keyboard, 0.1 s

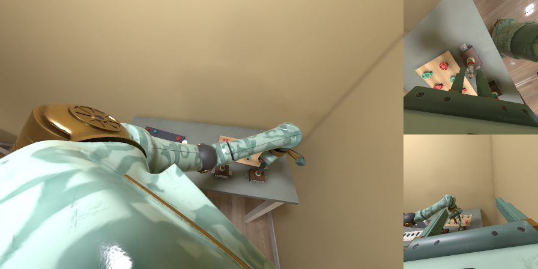R 435 241 -40, 7 7 99, 100 -1 -7, 110. L 284 551 285, 1 100 -1, -82 0 -57, 26. Base. Head 45 50. Camera 685, 0 77 64, 100 0 0

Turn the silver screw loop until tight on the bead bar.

L> x26
